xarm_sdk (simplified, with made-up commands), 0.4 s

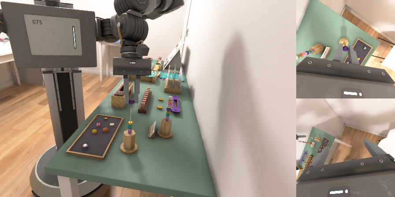R 415 -338 340, 63 29 -72, 14 -95 -27, 110. L 606 212 185, 35 -8 -93, -22 -97 0, 17. Base. Camera 1043 57 407, -82 39 -42, 39 91 9
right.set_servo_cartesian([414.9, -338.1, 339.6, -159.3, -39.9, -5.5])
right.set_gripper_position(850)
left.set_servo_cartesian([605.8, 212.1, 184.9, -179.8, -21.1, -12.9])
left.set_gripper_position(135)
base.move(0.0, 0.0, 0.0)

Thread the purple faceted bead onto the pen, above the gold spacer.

right.set_servo_cartesian([415.0, -338.2, 339.6, -159.3, -39.9, -5.5])
left.set_servo_cartesian([613.8, 210.4, 178.1, -179.7, -21.2, -12.9])
left.set_gripper_position(0)
base.move(-0.1, 0.0, 0.0)
